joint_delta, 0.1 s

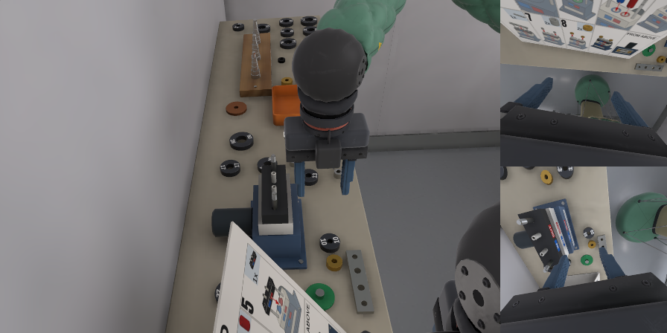R joints 116 37 -98 112 -69 90 -26, 670 -72 156, 0 0 -100, -99 -16 0, 57. L joints 120 60 -89 125 -62 103 -112, 553 263 233, 0 0 -100, 0 -100 0, 110. Torso joints 466. Camera 666 401 633, 18 -72 -67, -98 -17 -8

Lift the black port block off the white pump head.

R495495500438496520447502 L500500500499500500499500
